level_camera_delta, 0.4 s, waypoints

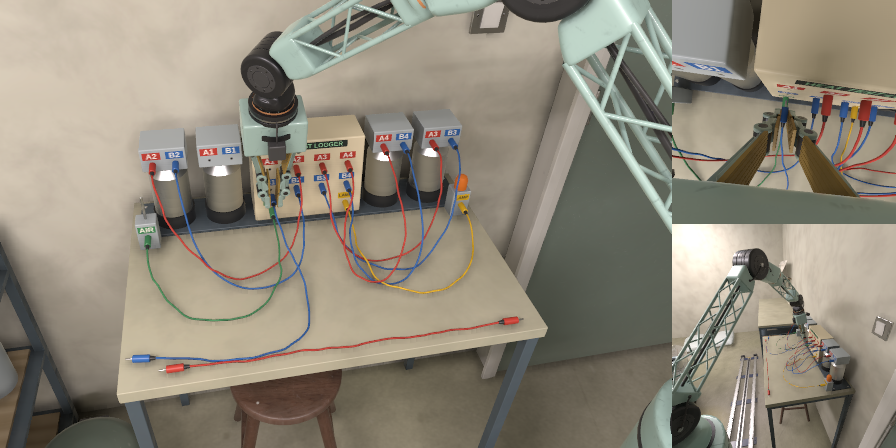R -107 731 981, -5 97 22, 98 0 21, 12. Base. Camera 847, 2 63 77, 100 -4 0

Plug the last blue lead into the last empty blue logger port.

R497500518500500500488 B500500500
